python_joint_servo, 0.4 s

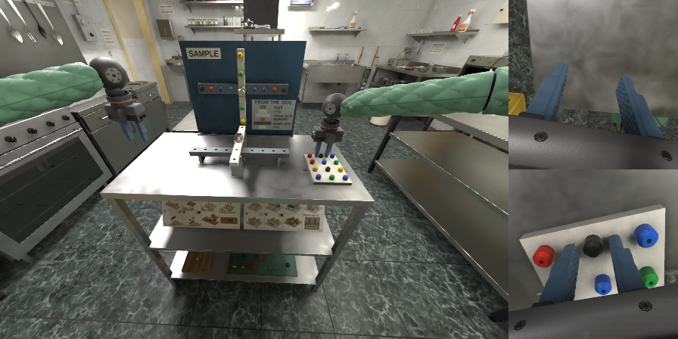R joints 119 47 -125 102 -74 73 -132, 787 -291 31, 0 0 -100, -3 -100 0, 32. L joints 107 67 -94 105 99 -98 -149, 724 442 142, 0 0 -100, -14 -99 0, 50. Torso joints 537. Camera 149 2 430, 80 1 -61, 1 -100 0
right.servo_j([2.076, 0.822, -2.190, 1.786, -1.286, 1.280, -2.298])
right.gripper.move(0.032)
left.servo_j([1.860, 1.163, -1.646, 1.841, 1.726, -1.718, -2.600])
left.gripper.move(0.050)
torso.move(0.537)

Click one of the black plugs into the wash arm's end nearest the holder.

right.servo_j([2.076, 0.821, -2.190, 1.785, -1.286, 1.281, -2.298])
right.gripper.move(0.000)
